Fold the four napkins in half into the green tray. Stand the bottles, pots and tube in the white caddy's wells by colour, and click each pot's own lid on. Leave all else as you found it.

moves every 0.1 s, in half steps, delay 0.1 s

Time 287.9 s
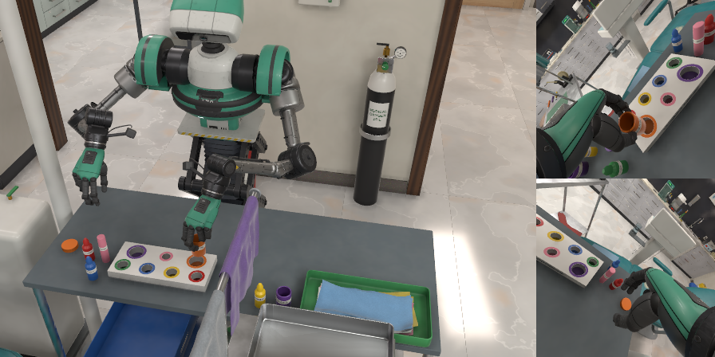C536 R379739558500600500479500402047t515516625i524578625m506578625r490540566l479539559e349731647 L452753523500600500552500585033t515478624i524430625m506432625r490457556l478458551e524736596

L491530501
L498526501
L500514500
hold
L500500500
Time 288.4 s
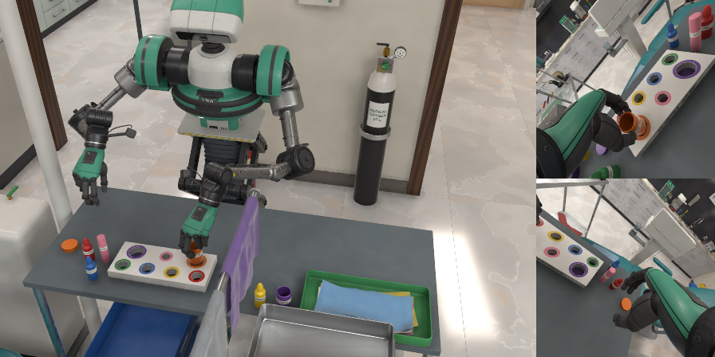C536 R379740558500600500479500402047t515516625i524578625m506578625r490540566l479539559e349731647 L450759524500600500553500585033t515478624i524430625m506431625r490457556l478458551e523738597

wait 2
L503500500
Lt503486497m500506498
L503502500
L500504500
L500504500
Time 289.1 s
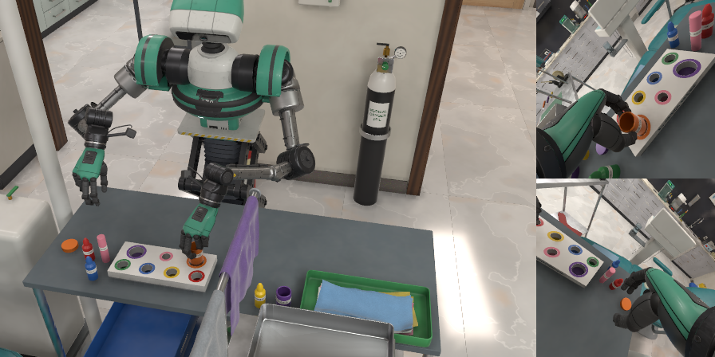C536 R379739558500600500479500402047t515516625i524578625m506578625r490540566l479539559e349731647 L451760524500600500553500585033t516478624i524430625m506432625r490457556l478458551e523739598

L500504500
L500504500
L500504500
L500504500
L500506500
